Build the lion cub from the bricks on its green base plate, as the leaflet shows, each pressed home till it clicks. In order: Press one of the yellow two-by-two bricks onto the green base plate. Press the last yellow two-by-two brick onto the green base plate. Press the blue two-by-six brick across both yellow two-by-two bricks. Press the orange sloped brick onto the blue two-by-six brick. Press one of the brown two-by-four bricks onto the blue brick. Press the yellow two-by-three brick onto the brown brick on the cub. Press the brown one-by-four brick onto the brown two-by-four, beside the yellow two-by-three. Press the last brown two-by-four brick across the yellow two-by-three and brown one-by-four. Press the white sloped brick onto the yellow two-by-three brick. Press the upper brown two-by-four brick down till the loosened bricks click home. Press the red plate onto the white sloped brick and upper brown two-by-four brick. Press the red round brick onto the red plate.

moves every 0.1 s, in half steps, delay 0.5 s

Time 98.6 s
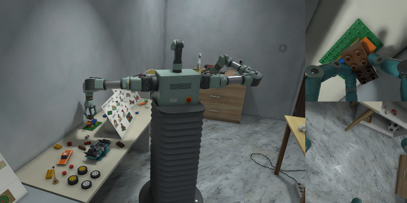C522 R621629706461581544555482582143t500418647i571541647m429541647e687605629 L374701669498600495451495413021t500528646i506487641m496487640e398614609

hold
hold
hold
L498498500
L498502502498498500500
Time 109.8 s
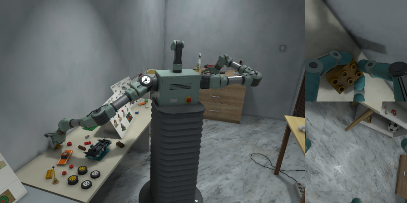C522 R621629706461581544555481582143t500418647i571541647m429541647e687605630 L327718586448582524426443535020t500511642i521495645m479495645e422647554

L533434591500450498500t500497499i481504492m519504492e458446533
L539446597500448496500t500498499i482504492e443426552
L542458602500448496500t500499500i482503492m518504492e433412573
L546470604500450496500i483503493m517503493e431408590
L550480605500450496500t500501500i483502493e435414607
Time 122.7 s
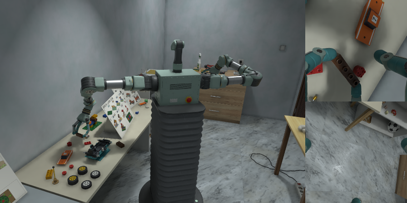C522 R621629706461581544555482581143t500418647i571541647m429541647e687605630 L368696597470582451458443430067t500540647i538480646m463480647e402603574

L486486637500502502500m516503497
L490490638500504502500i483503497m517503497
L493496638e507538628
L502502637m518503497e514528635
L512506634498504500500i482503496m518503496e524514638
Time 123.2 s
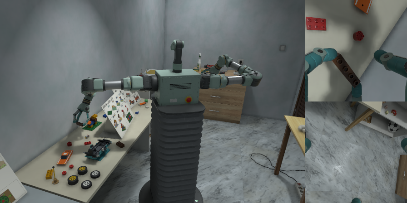C522 R621629706461581544555482582143t500418647i571541647m429541647e687605629 L363690622470582451456442431067t500540647i537480647m463480647e398612592

L520510619m519503496e527506630
L529510596i481503496e528502604
L525510563500502502500e522498571
L518504532m520503496e512502538
Re500500504 Li480503495m520503495e506500517
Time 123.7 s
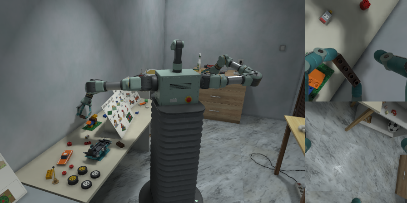C522 R621629706461581544555481582143t500418647i571541647m429541647e687605629 L361690651469581451455442432066t500540647i537480647m463480647e400620619

Lm521503495
Li479503495
Lm522503495
hold
Li478503494m522503494
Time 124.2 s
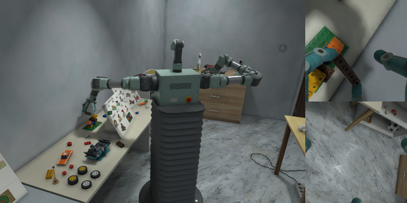C522 R621629706461581544555482582143t500418647i571541647m429541647e687605629 L365692667468581451454441433066t500540647i537480647m463480647e404620633

Lm523503494
hold
Li477502494 B501499501
Lm524503494 B502498502
B503498503
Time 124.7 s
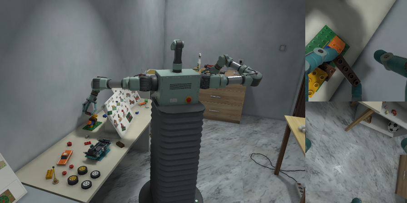C522 R621629706461581544555482582143t500418647i571541647m429541647e687605629 L365692667468581451454441433066t500540647i537480647m463480647e404620633

Li476503494 B504497503
Lm525503493 B505496504
Li475503493 B506495505
Lm526503493 B506495506
B507495507
Li474503493 B507494507
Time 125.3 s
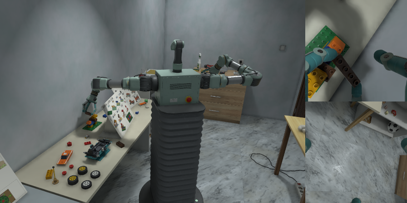C522 R621629707461581544554482582143t500418647i571541647m429541647e687605631 L365692667468581451455441433066t500540647i537480647m463480647e404620633

Lm527503493 B508493507
Li473503493 B508493507
B509493508
Lm528503492 B509493508
Li472503492 B509493508
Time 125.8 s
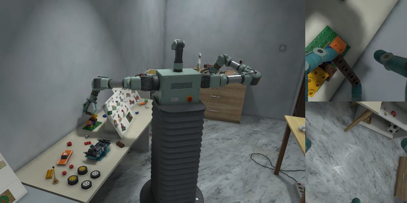C522 R621629712460581543553482583143t500418647i571541647m429541647e689605638 L366692667469581450456441432066t500540647i537480647m463480647e405620634

B508493508
Li471503492 B508494508
Lm529503492 B508494507
B508494507
Li470503492 B507494506
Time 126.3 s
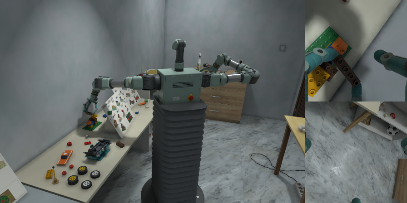C522 R621629720459581542550482584143t500418647i571541647m429541647e690605647 L367692667471581449458441431066t500540647i537480647m464480647e407620635

Li470503491m530503491 B506495506
B505496505
Li469504491 B505496504
Lm531503491 B504497503
B503498503
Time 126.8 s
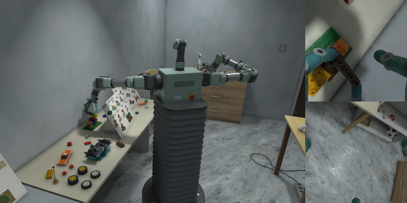C522 R620629726458581541548482586143t500418647i571541647m429541647e692605655 L368692667472581448460441430066t500540647i537480647m463480647e409620636

hold
Li468504490
Lm532504490 B501499500
Li467504490 B501498501
B502498502
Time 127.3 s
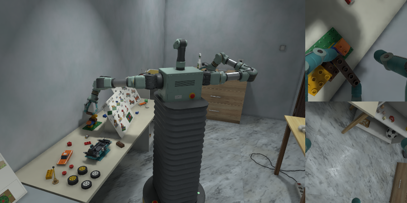C522 R619629730457581541547482586143t500418647i571541647m429541647e692605660 L368692667473581448461441429066t500540647i537480647m464480647e410620636

Lm533504490 B503497503
B505496504
Li466505489 B506496505
B506496506
Lm534504489 B507495506
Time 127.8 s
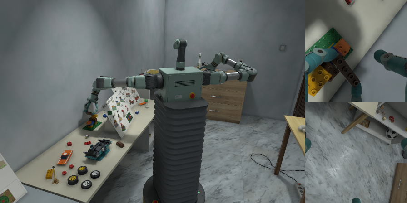C522 R619629731457581540546481587143t500418647i571541647m429541647e692605661 L368692667473581448461441429066t500540647i537479647m464480647e410620637

Li465505489 B507494507
B508493507
Lm535504489 B508493507
Li464505488 B509493507
B509493508
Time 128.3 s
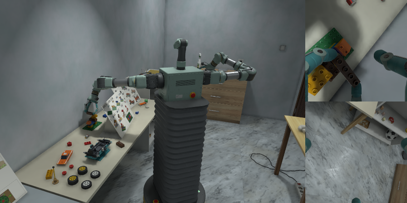C522 R618629735456581540545482587143t500418647i571541647m429541647e693605667 L369692667474581447462441429066t500540647i537480647m464480647e411620637

Lm535505488 B509493509
Lm536505488 B508493508
Li463506488 B508493508
B508494507
Li463506487 B508494507
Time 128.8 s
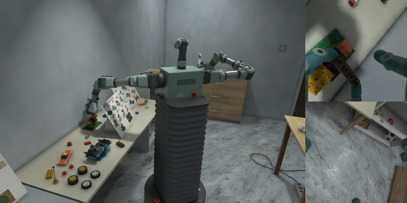C522 R618629742455581539543482588143t500418647i571541647m429541647e694605676 L370692668475581447464441428066t500540647i537479647m464480647e413620639

Li462506487m537505487 B507494506
B506494506
B506496505
B505496505
Li461506486m538505487 B504497504
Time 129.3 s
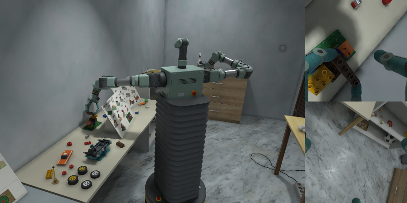C522 R616629749454581537540482590143t500418647i571541647m429541647e694605684 L371692667477581446466441427066t500540647i537480647m464480647e414620640

B503497503
hold
Li460507486m538506486
Lm539506486 B501500501
B502499502
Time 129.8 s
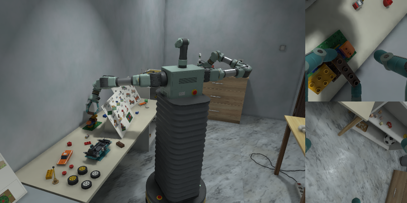C522 R615629753454581536539482590143t500418647i571541647m429541647e694605690 L371692668478581446467441426066t500540647i537480647m464480647e415620641

Li460507485 B503498503
Li459507485 B504497503
Lm540506486 B505496504
B506495505
Lm540506485 B507494507
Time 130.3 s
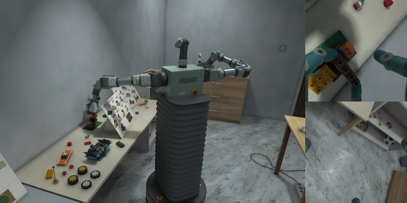C522 R615629754453581536538481591143t500418647i571541647m429541647e694605692 L371692667478581446468441426066t500540647i536480647m464480647e415620641

Li458507484 B508493507
Lm541506485 B508493508
B508493508
B508494508
Lm541506484 B509494507
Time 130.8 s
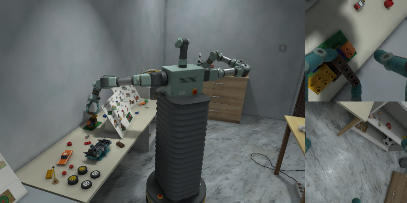C522 R614629758453581535537482591143t500418647i571541647m429541647e694605698 L372692668479581445469441425066t500540647i536480647m464480647e416620642

B508494507
Lm542507484 B508494507
B507494506
B506495505
B504496504
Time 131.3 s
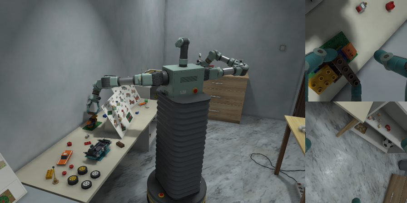C522 R612629766452581534534482592143t500418647i571541647m429541647e694605706 L373692668480581445471441424066t500540647i536480647m464480647e418620643

Li458506483 B503497504
B502498503
Lm542506483
hold
Li457506483
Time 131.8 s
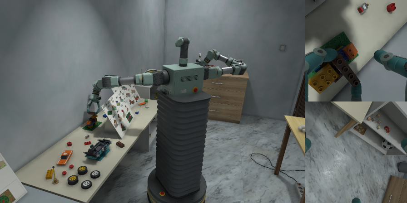C522 R611629771451581533532482593143t500418647i571541647m429541647e694605713 L373692668481581444473441424066t500540647i536480647m464480647e419620644

hold
hold
L498514502504500498500m543506483
L495530505508502499500
L495542505
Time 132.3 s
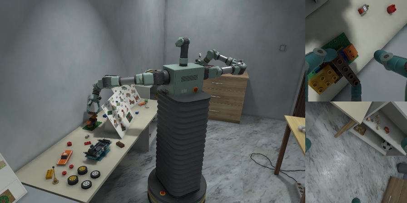C522 R610629772451581533532481593143t500418647i571541647m429541647e694605714 L373692668482581444473441424066t500540647i536479647m464480647e419620644

L498540504
L500534500
L502526500
L504516500
L504510500
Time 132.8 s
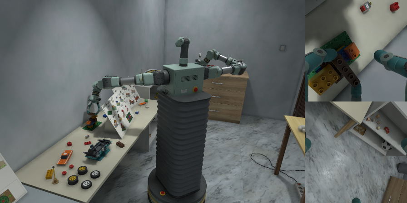C522 R610629772451581533532482593143t500418647i571541647m429541647e694605714 L373697669482583447472444422066t500540647i536479647m464480647e420622645

L502506500
L502506498
hold
hold
Lm543505483
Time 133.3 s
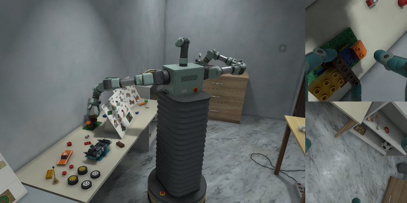C522 R610629772451581533532482593143t500418647i571541647m429541647e694605714 L373702669482583447472444422066t500540647i536479647m464480647e420625646

hold
Li457506483
hold
L500502498
L500504498
L502508500
hold
Li457505483
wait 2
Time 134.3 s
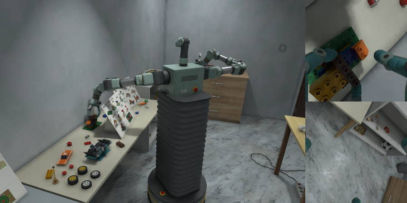C522 R611629772451581533532482593143t500418647i571541647m429541647e694605714 L373703669482583447472444422066t500540647i536480647m464480646e421626647

Lm544504483
hold
Lm544503483
Li457504483
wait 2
L500498498t500508500i462499487m538498487
L500496498t500505500i460500486m540500486
Lt500509500i465497488m535496488
Li466497489m534496489
Li467497490m532496490
Li468498490m531497490
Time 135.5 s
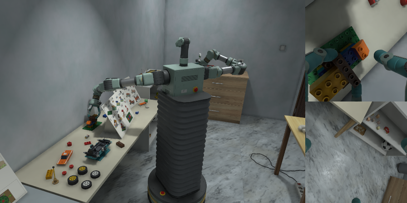C522 R611629772451581533532482593143t500418647i571541647m429541647e694605715 L373703669482583447472444422067t500541647i536480646m464480646e421626647

L502500500i470499491m530498491
Lm529498492
Li472499492m528498492
Li473499493m527498493
Li474499493m526498493
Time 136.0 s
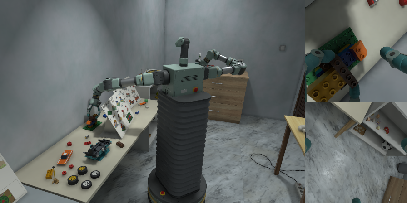C522 R611629772451581533532482593143t500418647i571541647m429541647e694605715 L373702669482583447472444422076t500550647i536475646m463475646e421626647

Li475499494m525498494
Li476499494m524498494
Li477499495m523498495
Li478499495m522498495
Li479499496m521498496
Li480499496m520498496
Li481499497m519498497
Li482499497m518498497
Li484499497m517498498
Li485500497m515499498
Li486500498m514499498
Li487500498m513499499
Li488500499m512499499
Li489500499m511499499
Li490500499m510499499
Li491500499m509499499
Li492500500m508499500
Li494500500m506499500
Li495500500m505499500
Li496500500m504499500
Li497500500m503500500
Li498500500m502500500
Li499500500m501500500
Li500501500m500499500
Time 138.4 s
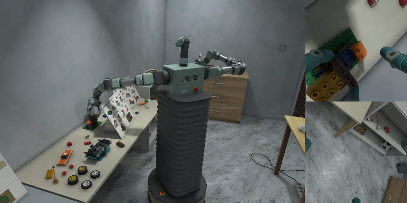C522 R611629772451581533532482593143t500418647i571541647m429541647e694605715 L373702669482583447472444422078t500550647i538475647m462474647e421626647

Li501500500m499499500
Li501500500m498500500
Li502500500m498500500
Li503500500m497500500
Lt500502500i505499500m496500500
L500490498m496500500
L500484498t500499500i501500500m499501500
L502474500
L504472500t500496500i496502500m504502500
L503476504t500489500i490506500m510506500
Lt500488500i490506500m510506500
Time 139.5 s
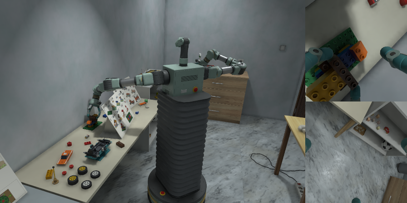C522 R610629772451581533532482593143t500418647i571541647m429541647e694605714 L373703669482583447472444422085t500551647i543475647m457475647e421626647

L502494502t500488500i490506500m510506500
Lt500496499i496503499m505503499
L502498500t500486496i482511494m518510494
Lt500495500i496502500m504502500
Li498501501m502501501
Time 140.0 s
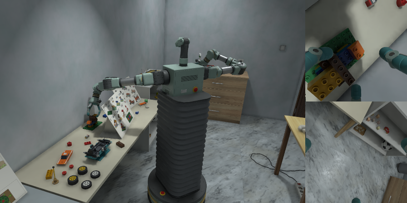C522 R610629772451581533532482593143t500418647i571541647m429541647e694605714 L373699670482583447472444422067t500541647i536479647m464479647e420624646

hold
Lt500492498i489506497m511506497
Lt500498500i498501500m501501500
Lt500492498i491505497m509505497
Lt500503501i504498502m496498502
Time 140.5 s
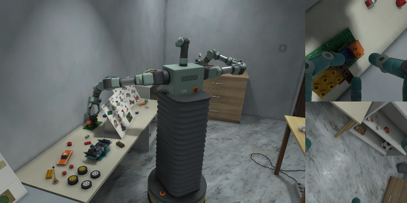C522 R610629772451581533532482593143t500418647i571541647m429541647e694605714 L373699670482583447472444422043t500530646i525485645m475485646e420624646

Li504498502
Lm495497502
hold
hold
L504498502
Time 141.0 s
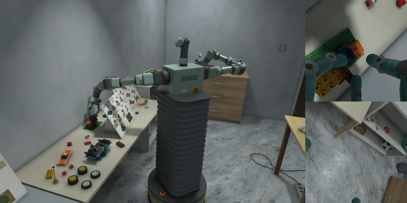C522 R610629772451581533532482593143t500418647i571541647m429541647e694605714 L373699670482583447472444422031t500525645i520489644m480489645e420624646

L505498505
L505500505
L504502502
hold
hold
Li500498500
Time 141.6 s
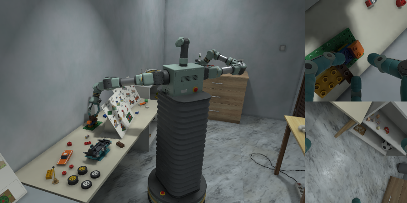C522 R610629772451581533532482593143t500418647i571541647m429541647e694605714 L373699671482583447472444422041t500529646i525486647m476486646e420624647

hold
Lm499498500
Li501497500
L502506500m499498501
L502516502i501497501
L503524504m499497501
L503528504i501495501
Li501493502m499494502
L502518500i502492503m498492503
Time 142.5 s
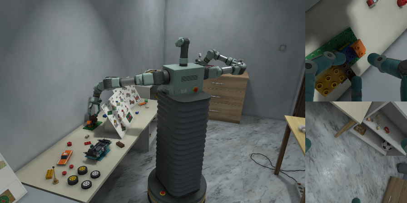C522 R611629772451581533532482593143t500418647i571541647m429541647e694605715 L374699671482583447472444422040t500529646i524487646m475487646e420624647

L502518498i503490503m497491503
L500518498i503489503m496489503
L500518498500500498500i504487504m496487504
L500518496i504485504m496485504
Li504483504m495484504
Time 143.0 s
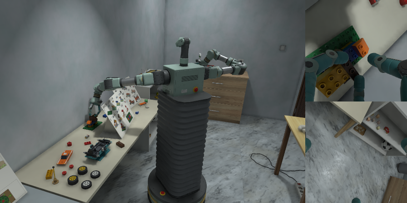C522 R611629772451581533532482593143t500418647i571541647m429541647e694605715 L374701672481583447473444422037t500529646i525493645m476493645e421626649

Li504482505m495482505
Li505480505m494481505
Li505479505m494479505
L496500498500500500500i505478504m494478504
L497494492500500498500i506477504m493477504
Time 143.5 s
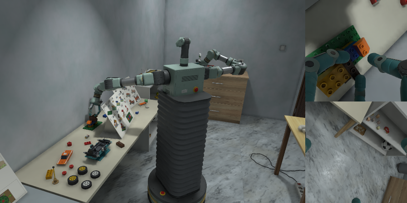C522 R611629772451581533532482593143t500418647i571541647m429541647e694605715 L374701673481583447473444422037t500529646i525494644m476494645e421626650

L496488485i506476504m493477504
L500490486i504478503m494479503
L501488490500502498500m493482502
L499472492502506498500i504485501m494485501
L493456489502510498500t500504500i507486500m490489500
L483452474504522498500t500510500i513491498m486491498
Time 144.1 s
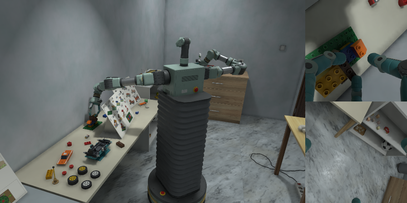C522 R611629772451581533532482593143t500418647i571541647m429541647e694605715 L373699671482583447473444422043t500529646i524482647m476482647e421625648

L473460458506534499500i506507498m494508498
L468472446506544497500i502512499m499513499
L467478442506548497500i499512499
L469480440506550497500i500509500m502507500
L473480438507550495500
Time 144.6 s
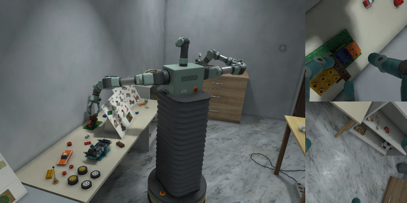C522 R610629772451581533532482593143t500418647i571541647m429541647e694605715 L372693670480584449468445422069t500533646i530464648m467466648e419620643

L477480437507550495500
L482480435507550495500i500501500
L488480432507550495500
L494480431507550493500
L500480432505550493500
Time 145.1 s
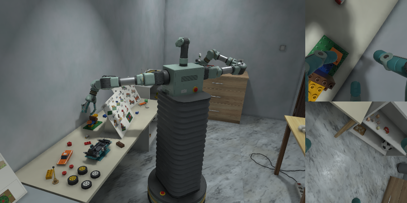C522 R610629771451581533532481593143t500418647i571541647m429541647e694605715 L365689658467586462443450435063t500539646i534479647m465480647e420616624

L506482432505550493500
L514484433503548492500
L520486434503548492500
L526486437503548492500
L532488437503550492500
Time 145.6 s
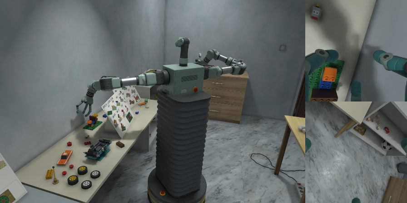C522 R610629771451581533532481593143t500418647i571541647m429541647e694605715 L362685644460590481419456460063t500539646i534480647m466480647e425611604

L537490440503550492500e551484428
L541492442501550492500e553488432
L545494445501550492500
L547496447499550492500
L548498451499550492500
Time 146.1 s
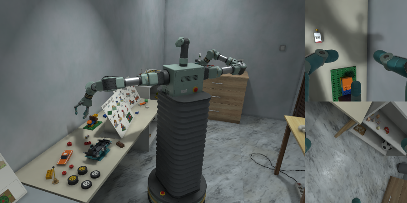C522 R610629772451581533532482593143t500418647i571541647m429541647e694605715 L366683631461592496408461490063t500539646i534480647m466480647e434606587

L550498454499548492500
L552500456499548492500
L555500458497550494500
L555502458497550494500e540490467
L557504461497550494500e540492469
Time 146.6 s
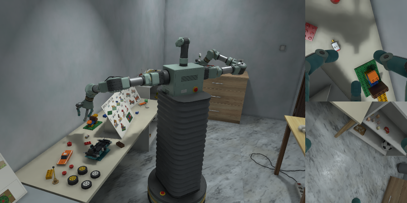C522 R610629772451581533532482593143t500418647i571541647m429541647e694605715 L375682622467594508408466520063t500539646i534480647m466480647e444603574

L557506463497550494500e538496470
L559506465495550493500
L558506467495550493500
L558510467495550493500
L560512469495550493500
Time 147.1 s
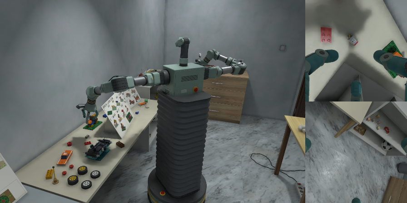C522 R610629772451581533532482593143t500418647i571541647m429541647e694605715 L387683613477596517421472554063t500539646i534480647m466480647e453600566

L560512471495550495500
L560512473493550495500
L560514473492550497500e524494487
L559516475492550497500
L559518475492550497500
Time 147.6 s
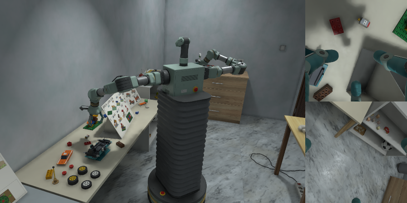C522 R610629772451581533532482593143t500418647i571541647m429541647e694604715 L398685607487597519442477578063t500539646i534480647m466480647e459598562

L561520477492550497500
L559520477492550499500
L559522479492550499500
L559524479492550499500
L559528481492548499500
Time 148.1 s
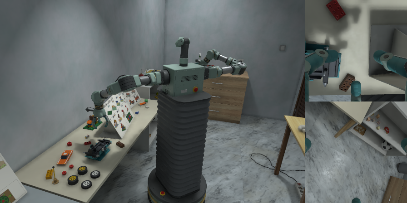C522 R611629772451581533532481593143t500418647i571541647m429541647e694605715 L410689601496598517472482594063t500539646i534480647m466480647e464596559

L556530483494548501500e511498495
L554532482494550501500e511496495
L554534484494550503500e506498497
L554538486492550503500
L552540486492548503500
